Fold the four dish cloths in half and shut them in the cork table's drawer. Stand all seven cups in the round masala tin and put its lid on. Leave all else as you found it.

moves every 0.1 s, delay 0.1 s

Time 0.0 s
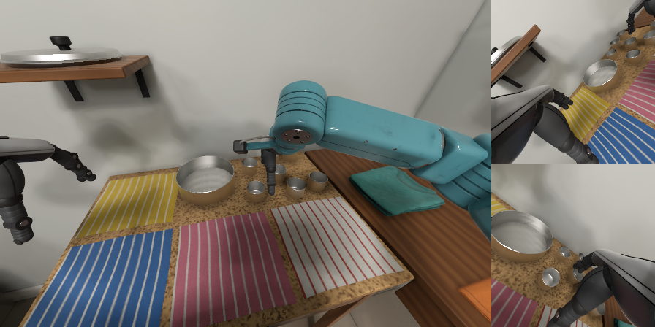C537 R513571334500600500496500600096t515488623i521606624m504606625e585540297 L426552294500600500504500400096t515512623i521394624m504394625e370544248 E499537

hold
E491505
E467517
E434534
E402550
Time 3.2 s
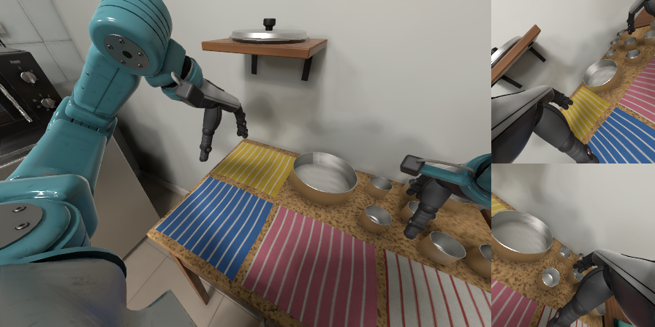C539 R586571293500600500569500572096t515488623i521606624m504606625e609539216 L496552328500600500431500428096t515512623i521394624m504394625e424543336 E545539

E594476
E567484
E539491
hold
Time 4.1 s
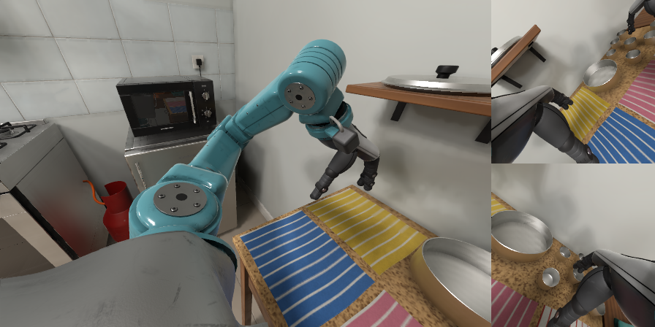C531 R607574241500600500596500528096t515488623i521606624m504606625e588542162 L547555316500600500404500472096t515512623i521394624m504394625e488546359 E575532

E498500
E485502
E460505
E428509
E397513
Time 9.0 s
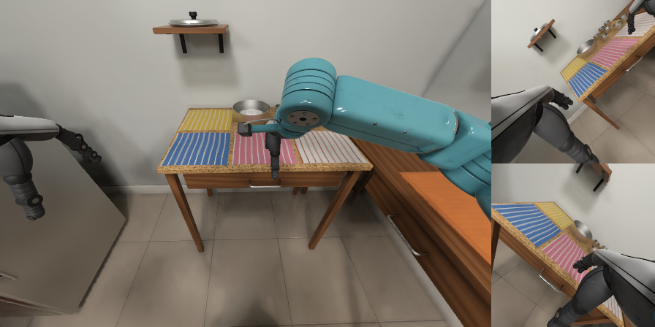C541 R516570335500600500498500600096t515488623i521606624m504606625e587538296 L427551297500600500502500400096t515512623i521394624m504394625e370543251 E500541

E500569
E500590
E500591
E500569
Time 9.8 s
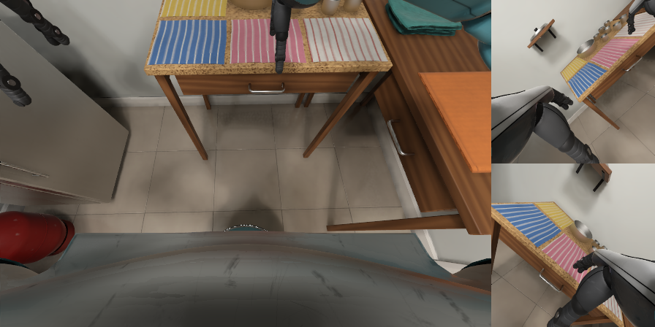C568 R515561342500600500498500600096t515488623i521606624m504606625e586530303 L427542304500600500502500400096t515512623i521394624m504394625e370534258 E500568

hold
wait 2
E500492
E500469
E500440
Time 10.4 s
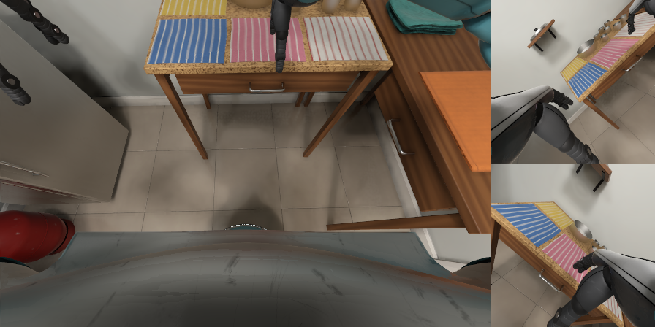C567 R515562342500600500498500600096t515488623i521606624m504606625e586530303 L427543303500600500502500400096t515512623i521394624m504394625e370534258 E500568

E500422
E500425
E500449
hold
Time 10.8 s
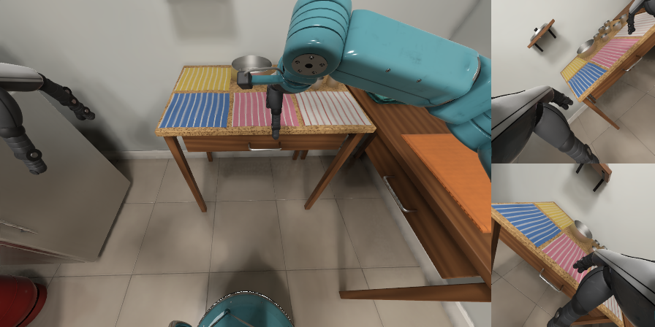C550 R516567337500600500498500600096t515488623i521606624m504606625e587535298 L427548299500600500502500400096t515512623i521394624m504394625e370539253 E500550

hold
hold
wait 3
B501501500
B505507501
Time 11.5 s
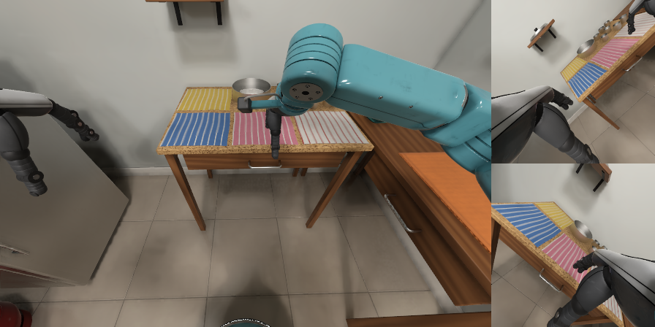C547 R516568336500600500498500600096t515488623i521606624m504606625e587536297 L427549298500600500502500400096t515512623i521394624m504394625e370541252 E500547

B511519501
B518532502
B524542503
B528548504
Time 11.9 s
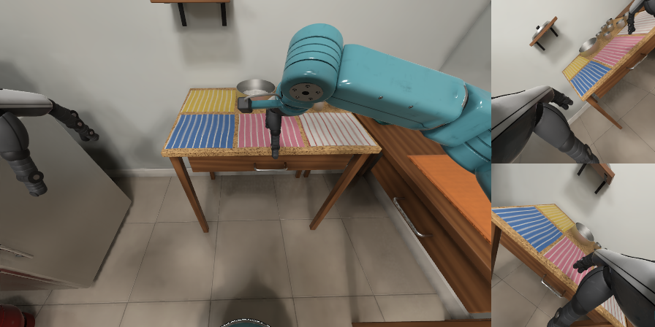C547 R516568336500600500498500600096t515488623i521606624m504606625e586536298 L427549298500600500502500400096t515512623i521394624m504394625e370541252 E500547

B529549504
B526545503
B521537502
B515526502
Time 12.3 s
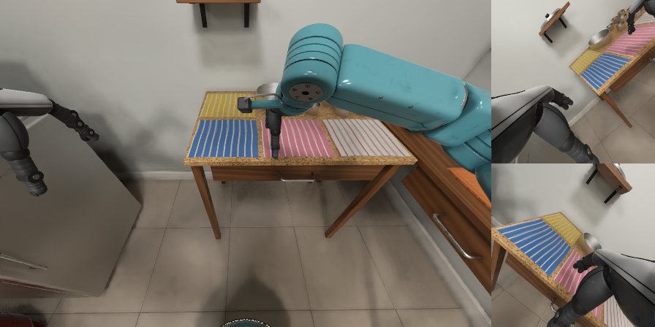C547 R516568336500600500498500600096t515488623i521606624m504606625e587536297 L427549298500600500502500400096t515512623i521394624m504394625e371541252 E500547

B507512501
hold
hold
hold
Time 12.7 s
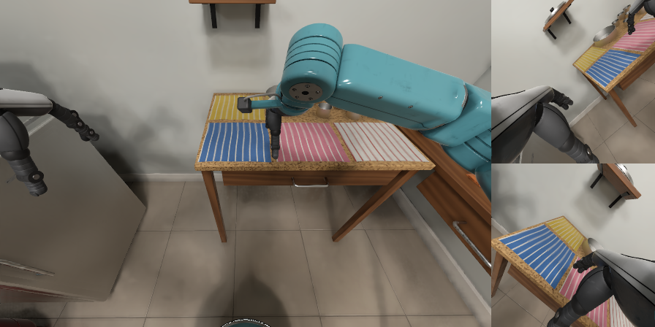C547 R516568336500600500498500600096t515488623i521606624m504606625e587536297 L427549298500600500502500400096t515512623i521394624m504394625e371541252 E500547

hold
hold
hold
R508508496504500500500t500503501i500497501m500496500
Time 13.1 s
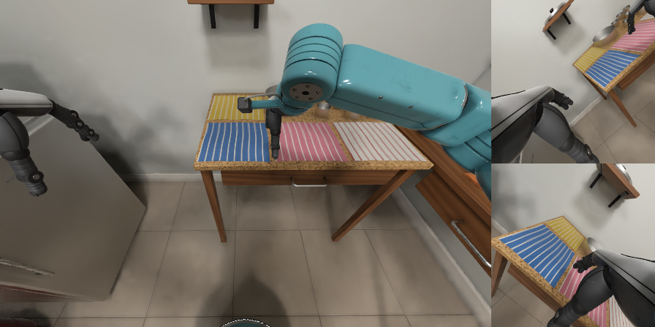C547 R516568336500600500498500600096t515488623i521606624m504606625e587536297 L427549298500600500502500400096t515512623i521394624m504394625e370541252 E500547

R515516493508500500500t500506502i500496501m500498500
R519520490510500500500t500502501i500498501
R519519490510500500500t500505500i500495500m500495500
R519520491510500500500t500504500i500494500
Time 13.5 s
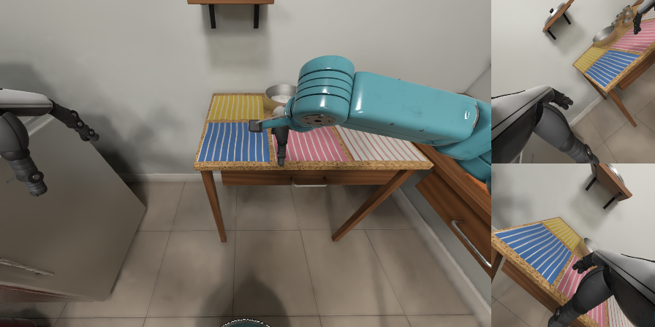C547 R522574333500599512498488599096t515492624i521602625m504604625e596542293 L427549298500600500502500400096t515512623i521394624m504394625e370541252 E500547

R519520491510500500500t500508500i500492500m500493500
R519520491510500500500t500510501m500495500
R518520491510499500500t500507499i500495500m500493500
R518520491510499500500t500506499i500495500m500490500
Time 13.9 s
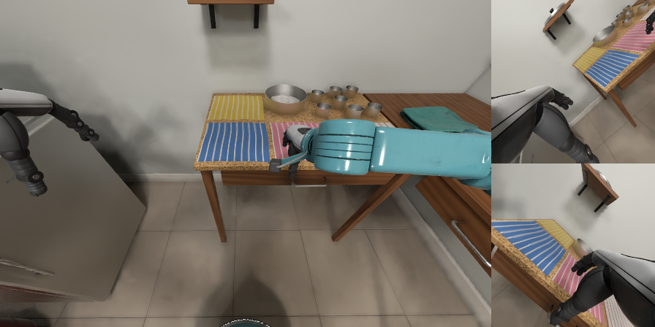C547 R529581331499597525498475597080t515500626i521594625m504597625e603547289 L427549298500600500502500400096t515512623i521394624m504394625e370541252 E500547

R518519492510500500500t500507499i500493500m500493500e518512482
R517519493510500500500t500504500m500495500e516511483
R516519495510500500500t500504500i500495500m500495500
R515519497509500500500t500504500i500495500m500495500
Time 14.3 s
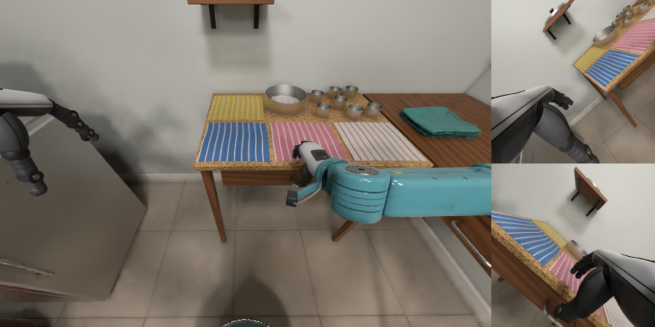C547 R537590328499591541497459591064t515508624i521587625m504588625e613554279 L427549298500600500502500400096t515512623i521394624m504394625e370541252 E500547

R514518499509500500500i500495500m500495500
R512518500508500500500t500504500i500495500m500495500
R511518502508500500500t500504500i500495500m500495500
R511518503508500500500t500504500i500495500m500495500
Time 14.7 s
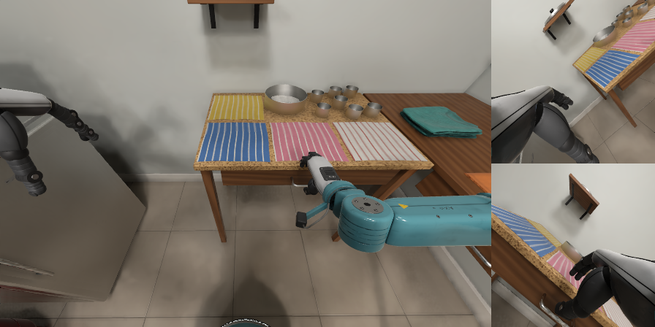C547 R542597328498586550498449586055t515511624i521582625m504582625e616558274 L427549298500600500502500400096t515512623i521394624m504394625e370541252 E500547

R511517503508500500500t500504500i500495500m500495500
R511517504508500500500t500504500i500495500m500495500e503507491
R510517504508500500500t500504500i500495500m500495500e502507493
R510518503508500500500t500504500m500496500e501508493
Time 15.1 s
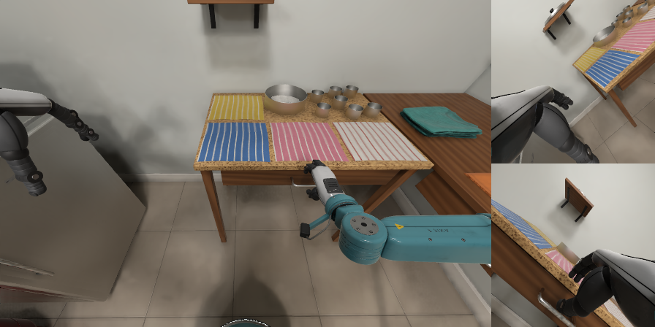C547 R547604330498580560498440580045t515516624i521576625m504576625e619562269 L427549298500600500502500400096t515512623i521394624m504394625e370541252 E500547

R511518503508500500500t500504500i500496500m500495500
R511517504508500500500t500504500i500497500
R510517504508500500500t500504500i500495500m500495500
R510518503508500500500t500505500
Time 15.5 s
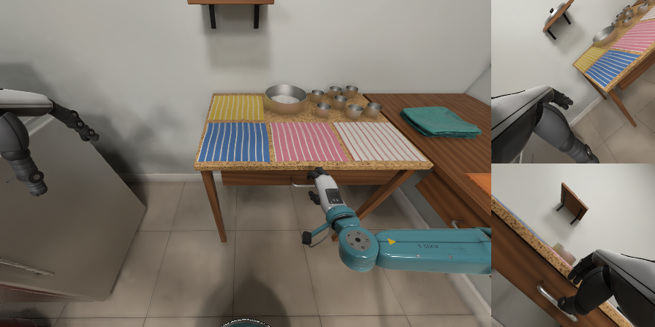C547 R551611332498572569498431572035t515520624i521571625m504571625e619566266 L427549298500600500502500400096t515512623i521394624m504394625e370541252 E500547

R510517503508500500500t500505500
R506510502t500505499i500497499m500498499
Rt500502500i501500500m499500500
R500500500i500501500
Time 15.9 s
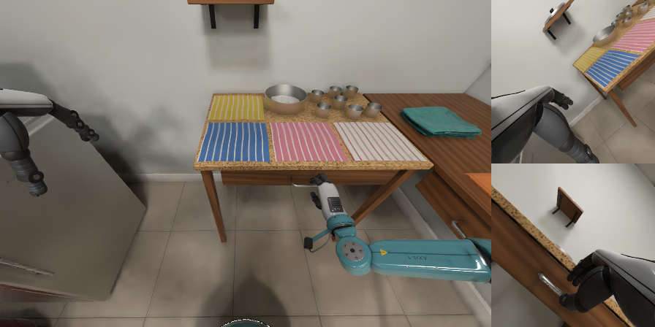C547 R555618333498565576498424565026t515526624i521567625m504567625e618570264 L427549298500600500502500400096t515512623i521394624m504394625e370541252 E500547

Rm500501500
R500501501
R500503504
R500506508
R500508510
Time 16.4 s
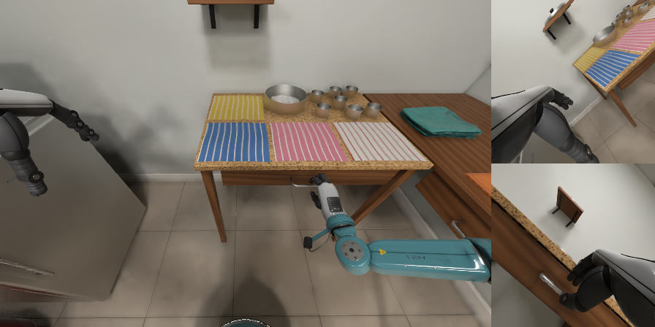C547 R555618334498565576498424565026t515526624i521568625m504568625e618570265 L427549298500600500502500400096t515512623i521394624m504394625e370541252 E500547

R500509510
R500509510e494502507
R500508510e494502507
R500506508e495502505
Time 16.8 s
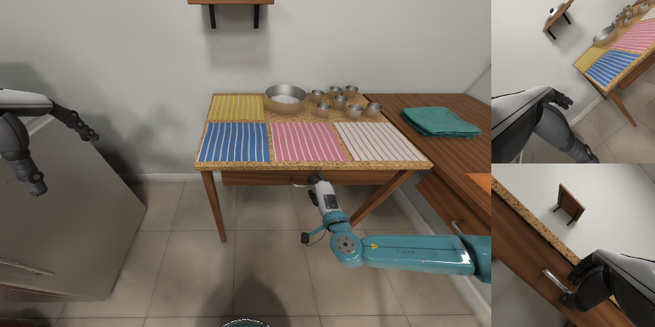C547 R555622339498565576498424565026t515526624i521568625m504568625e615572268 L427549298500600500502500400096t515512623i521394624m504394625e370541252 E500547

R500504505
R500503504
R500502503
R500502502
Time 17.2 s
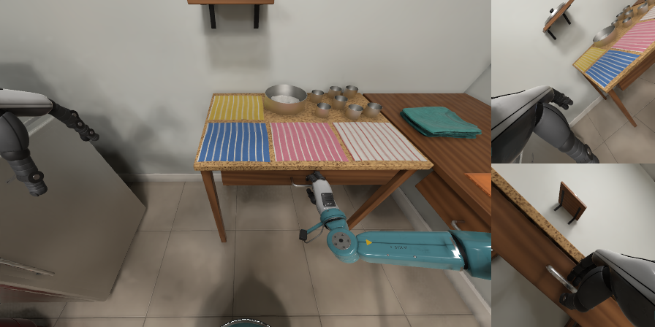C547 R555624341498565576498424565026t515526624i521568625m504568625e614572268 L427549298500600500502500400096t515512623i521394624m504394625e370541252 E500547

hold
hold
Rt500503500i500498500m500498500
Rt500506500i500496500m500496500
Ri500496500
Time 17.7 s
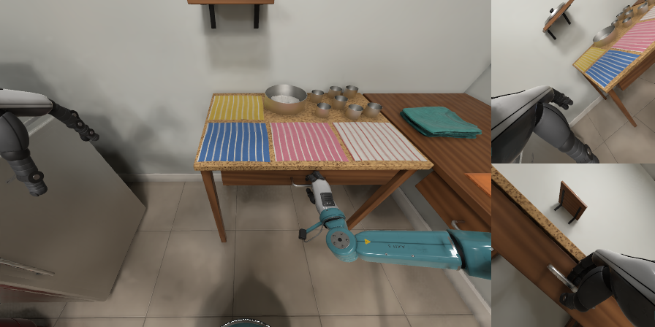C547 R555624341498565576498424565024t515528625i521567625m504567625e614572268 L427549298500600500502500400096t515512623i521394624m504394625e370541252 E500547

Rt500505500i500495500m500496500
Rt500505500i500495500m500496500
Rt500504500i500495500m500496500
Rt500505500i500495500m500496500
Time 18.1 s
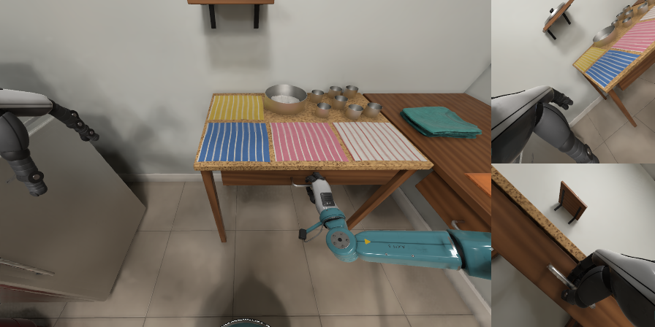C547 R555624341498565576498424565012t516534625i521561625m504562625e614572268 L427549298500600500502500400096t515512623i521394624m504394625e370541252 E500547

Rt499505500i500495500m500496500
Rt499505500i500495500m500496500
Rt500505500i500495500m500496500
Rt500500499i500495500m500496501
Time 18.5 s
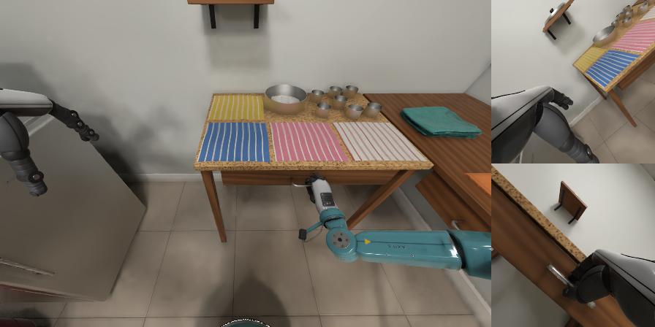C547 R555624341498565576498424565002t515539625i521555626m504557625e614572268 L427549298500600500502500400096t515512623i521394624m504394625e370541252 E500547

Rm500496500
Rt500502499i500498499
Rt501516495i499491496m500497498
Rt503528489i499484492m500494496
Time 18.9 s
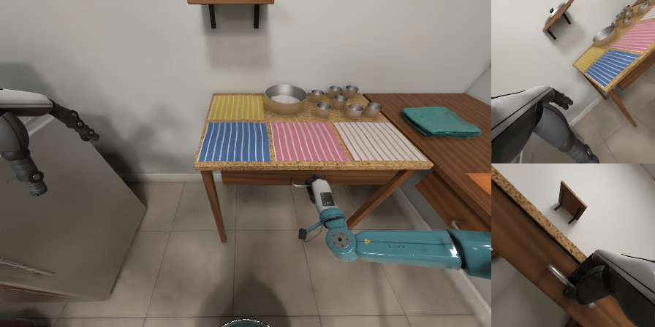C547 R555624341498565576498424565000t515538624i521553626m504553625e614572268 L427549298500600500502500400096t515512623i521394624m504394625e370541252 E500547

Rt504535483i498478489m501492495
Rt504532484
hold
R499496499501500500500i496478489
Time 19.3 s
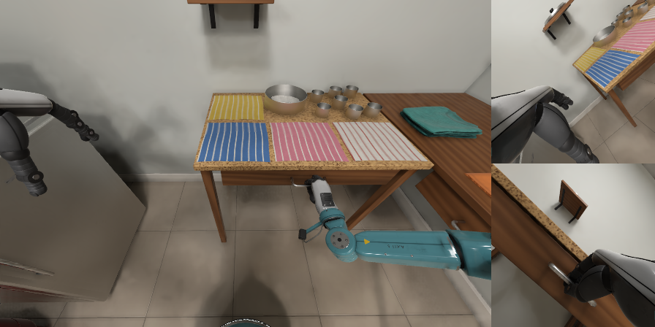C547 R555625341498565576498424565000t515544623i522552625m505550623e614572268 L427549298500600500502500400096t515512623i521394624m504394625e370541252 E500547

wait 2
R500498498
R500499496
R500499493
R500499489
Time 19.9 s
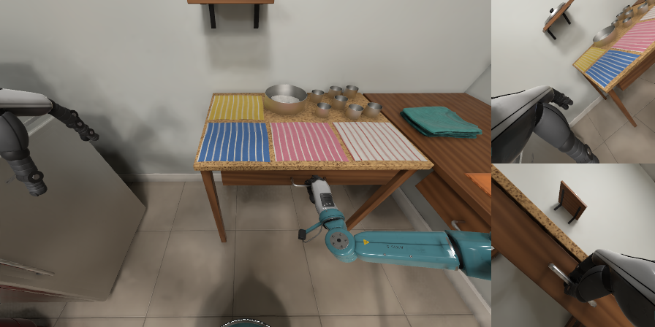C547 R555625341498564577498423564000t515544624i522552625m505550623e614573268 L427549298500600500502500400096t515512623i521394624m504394625e370541252 E500547

R500499484
R500499481
R500499480
R500499478
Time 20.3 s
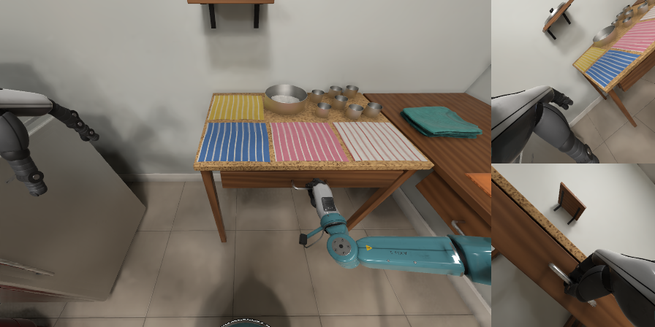C547 R555625336498564577499423564000t515544623i522552625m505550623e615574266 L427549298500600500502500400096t515512623i521394624m504394625e370541252 E500547

R500499475e505499493
R500499474
R500499473t506529485i497477488
R500499472
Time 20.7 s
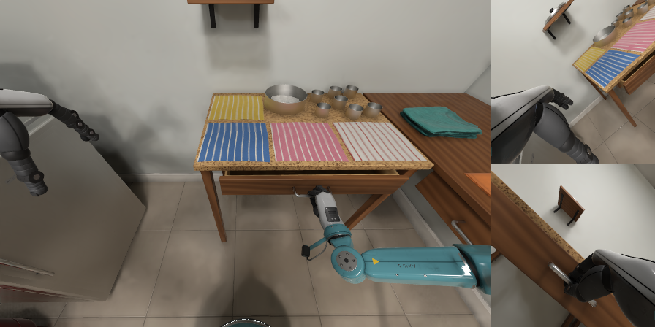C547 R555625329498564577499423564000t515544623i522552625m505550623e616574264 L427549298500600500502500400096t515512623i521394624m504394625e370541252 E500547

R500499470
R500499470
R500499470e504501491
R500499470e504501492
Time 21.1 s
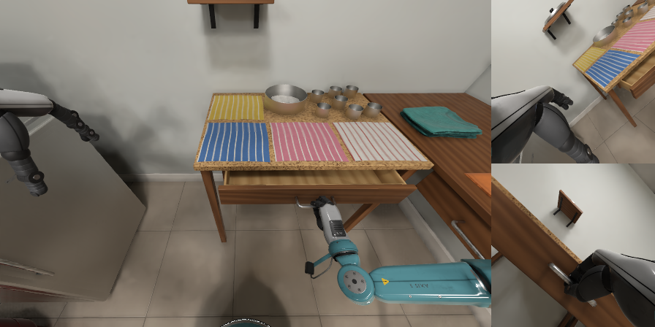C547 R555625319498564577499423564000t515544623i521552625m505550623e618575260 L427549298500600500502500400096t515512623i521394624m504394625e370541252 E500547

R500499469e504502491
R500499469
R500499470
R500499471
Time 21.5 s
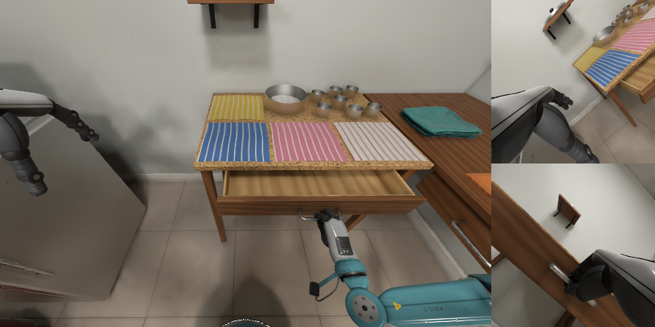C547 R556625309498564577498423564000t515544623i521552625m505550623e619576256 L427549298500600500502500400096t515512623i521394624m504394625e370541252 E500547

R500499472
R500499473
R500499475
R500499476e503504486
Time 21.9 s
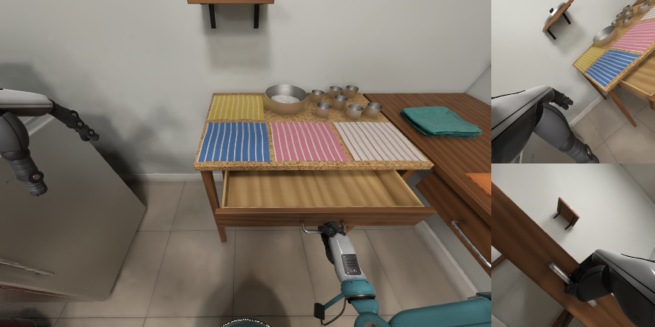C547 R556625299498564577499423564000t515544623i521552625m505550623e620577253 L427549298500600500502500400096t515512623i521394624m504394625e370541252 E500547

R500499478e503504486
R500499479i498476487m499495497
R500499482
R500499485
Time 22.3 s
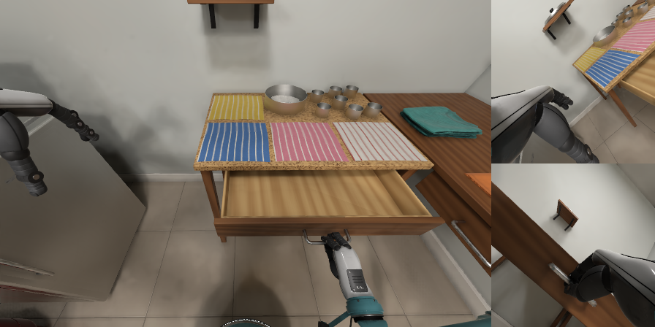C547 R556625292498564577499423564000t515544623i521552625m505550623e621579248 L427549298500600500502500400096t515512623i521394624m504394625e370541252 E500547

R500499488
R500499490
hold
hold
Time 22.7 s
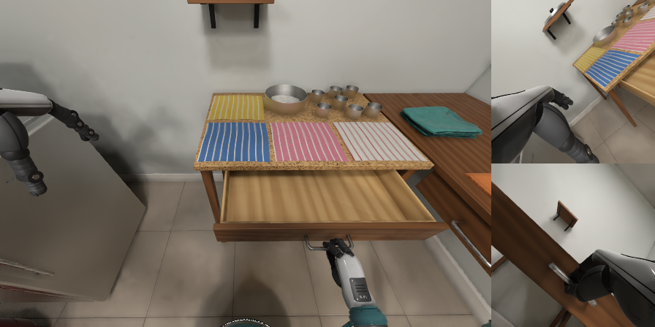C547 R556625289498564577499423564000t515544623i521552625m504550623e621580247 L427549298500600500502500400096t515512623i521394624m504394625e370541252 E500547

hold
R501499491
R501499487
R500499485e502502489
R500499486e502502487
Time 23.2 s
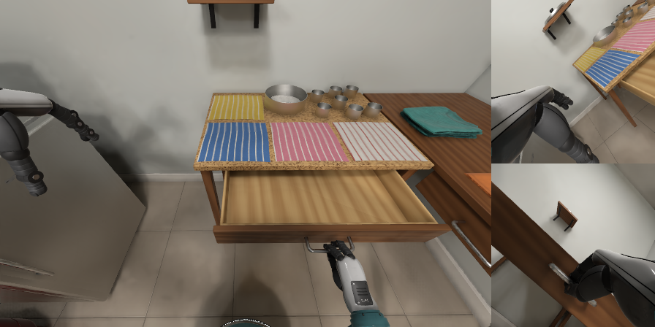C547 R556625287498564577499423564000t515544623i521552625m504550623e621580246 L427549298500600500502500400096t515512623i521394624m504394625e370541252 E500547

R501499489
hold
hold
hold
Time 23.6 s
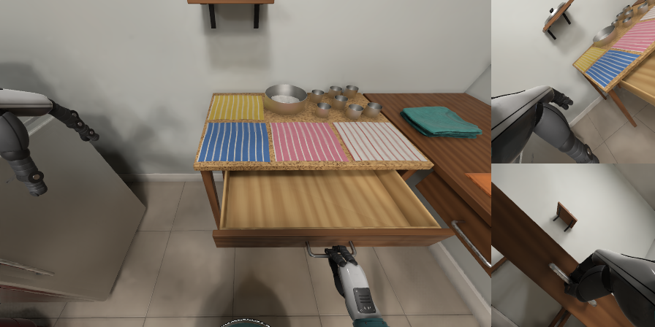C547 R556625285498564577499423564000t515544623i521552625m504550623e622581243 L427549298500600500502500400096t515512623i521394624m504394625e370541252 E500547

R500499496t503515494i499487495m500498499
R500498498t499500500i500499500m500499500
R501498499t500499500i500501500m500501500
R501498500t500499500i500501500m500502500
Rt501500499i500502499m500503499
Rt500500499i500503500m500503500
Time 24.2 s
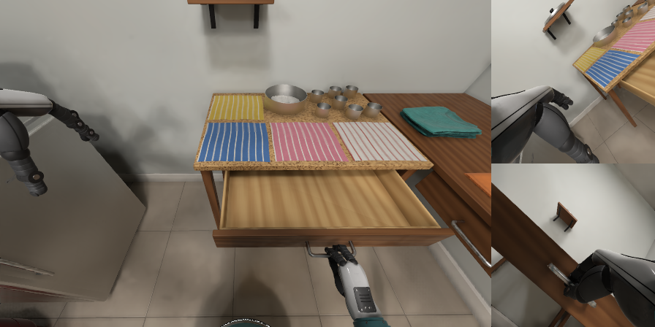C547 R556625285498564577498423564000t514540624i521554626m504552624e622580243 L427549298500600500502500400096t515512623i521394624m504394625e370541252 E500547

Rt500492500i500509500m500510501
R500499499t500496500i500503500m500505501
R500495494t501491500i500506500m500508501
R500491489t501497500i500502500m500502501
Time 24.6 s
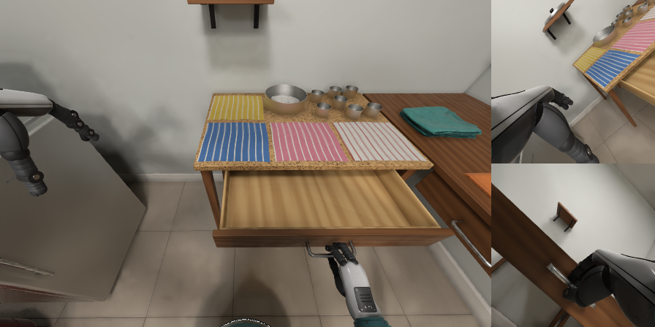C547 R556624285498564577498423564010t514535624i521560625m504560624e622580243 L427549298500600500502500400096t515512623i521394624m504394625e370541252 E500547

R500489487t500492500i500507500m500508501
R500489486t500498500i500503500m501502500e504498487
R500489486t500494500i500506500m501505500e504498486
R500490488
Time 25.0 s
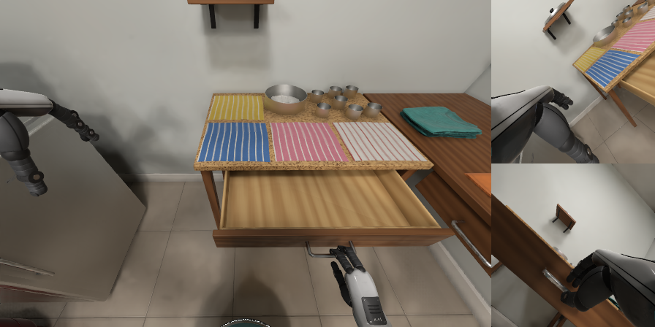C547 R557620280498565576498424564021t515529624i521565625m504565625e624579240 L427549298500600500502500400096t515512623i521394624m504394625e370541252 E500547

R500494493i500503500m500503500
R500498497
hold
hold
